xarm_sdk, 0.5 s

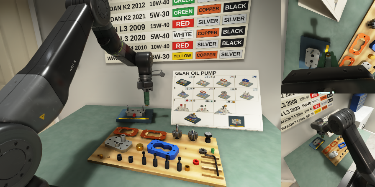R 703 -128 121, 0 0 -100, -91 -41 0, 15. Base. Camera -94 -308 410, 93 25 -28, 24 -97 -5
arm.set_servo_cartesian([703.2, -128.4, 121.4, 179.7, -0.1, -66.0])
arm.set_gripper_position(112)
base.move(0.0, 0.0, 0.0)

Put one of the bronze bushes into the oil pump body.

arm.set_servo_cartesian([762.8, -62.8, 82.9, 179.9, -0.1, -84.9])
arm.set_gripper_position(4)
base.move(0.1, 0.0, 0.0)
